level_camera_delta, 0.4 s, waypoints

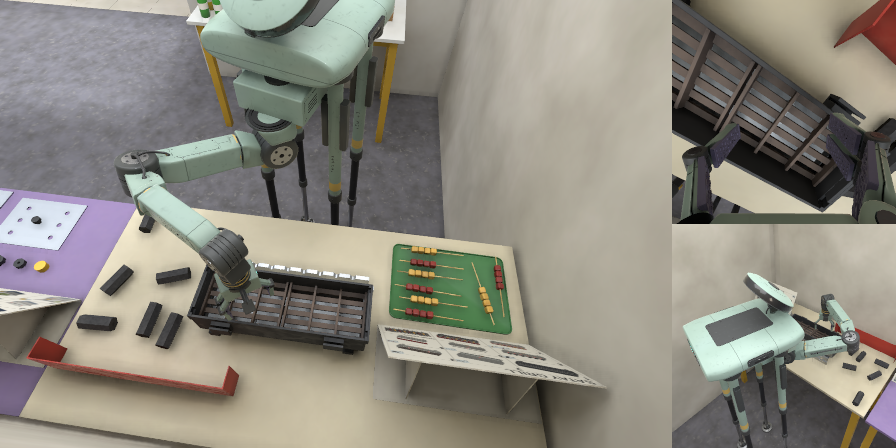R -200 839 329, 1 100 0, -89 1 -45, 101. Base. Camera 985, 2 83 56, 100 -2 0

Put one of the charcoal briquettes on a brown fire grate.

R355482498500446501500 B500500500
